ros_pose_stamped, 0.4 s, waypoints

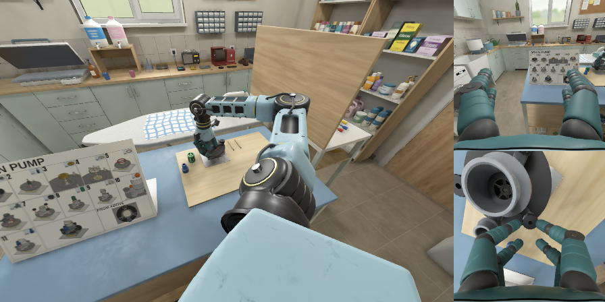R 387 -509 952, -1 1 -100, -97 23 1, 22, tips 18 -21 131, 19 18 130, -19 19 131, -19 -18 131. L 370 362 1201, 78 -63 -7, -63 -77 -6, 112, tips 19 66 131, 19 -66 131, -19 -66 131, -19 66 131. Base. Head -65 42. Camera 87 -77 1422, 31 -67 -67, -91 -42 0
right_pose: {position: {x: 0.3873, y: -0.5095, z: 0.9519}, orientation: {x: 0.620, y: -0.784, z: -0.009, w: 0.000}}
right_gripper: {position: 0.0221}
right_thumb: {thumb_x: 0.0184, thumb_y: -0.0207, thumb_z: 0.1309}
right_index: {index_x: 0.0186, index_y: 0.0176, index_z: 0.1299}
right_middle: {middle_x: -0.0186, middle_y: 0.0187, middle_z: 0.1309}
right_ring: {ring_x: -0.0186, ring_y: -0.0185, ring_z: 0.1309}
left_pose: {position: {x: 0.3701, y: 0.3616, z: 1.2011}, orientation: {x: 0.682, y: -0.266, z: 0.649, w: 0.207}}
left_gripper: {position: 0.1117}
left_thumb: {thumb_x: 0.0186, thumb_y: 0.0661, thumb_z: 0.1310}
left_index: {index_x: 0.0186, index_y: -0.0661, index_z: 0.1310}
left_middle: {middle_x: -0.0186, middle_y: -0.0661, middle_z: 0.1310}
left_ring: {ring_x: -0.0186, ring_y: 0.0662, ring_z: 0.1310}
base: {forward: 0.0000, left: 0.0000, turn_left: 0.000}
head: {pan: -1.141, tilt: 0.736}

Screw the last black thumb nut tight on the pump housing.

right_pose: {position: {x: 0.3729, y: -0.5114, z: 0.9533}, orientation: {x: 0.872, y: -0.490, z: -0.009, w: -0.005}}
right_gripper: {position: 0.0271}
right_thumb: {thumb_x: 0.0184, thumb_y: -0.0213, thumb_z: 0.1310}
right_index: {index_x: 0.0186, index_y: 0.0224, index_z: 0.1317}
right_middle: {middle_x: -0.0186, middle_y: 0.0215, middle_z: 0.1312}
right_ring: {ring_x: -0.0186, ring_y: -0.0212, ring_z: 0.1312}
left_pose: {position: {x: 0.3690, y: 0.3617, z: 1.2013}, orientation: {x: 0.682, y: -0.266, z: 0.650, w: 0.207}}
base: {forward: 0.0000, left: -0.0001, turn_left: 0.000}
